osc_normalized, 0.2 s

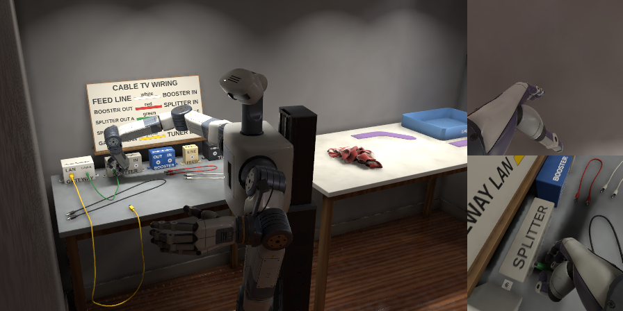R 539 -648 43, 53 -34 -78, -85 -16 -50, 11, tips 18 28 106, 17 66 108, 7 43 73, -10 40 65, -22 39 59. L 370 502 385, 75 -66 1, -66 -75 -9, 96, tips 15 12 123, 21 -106 124, 4 -106 125, -13 -107 122, -28 -104 102. Base. Camera 441 1343 849, -22 -91 -36, -97 24 0

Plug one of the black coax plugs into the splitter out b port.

[-0.077, 0.095, 0.130, 0.000, 0.000, 0.000, 0.76, 0.000, 0.000, 0.000, 0.000, 0.000, 0.000, 0.000, 0.001, 0.008, 0.000, 0.000, 0.000, 0.000, 0.002, 0.008, 0.000, 0.000, 0.000, 0.000, 0.000, 0.000, -1.00, 0.000, 0.000, 0.000, 0.000, 0.000, 0.000, 0.000, 0.000, 0.000, 0.000, 0.000, 0.000, 0.000, 0.000, 0.000, 0.000, 0.000, 0.000]
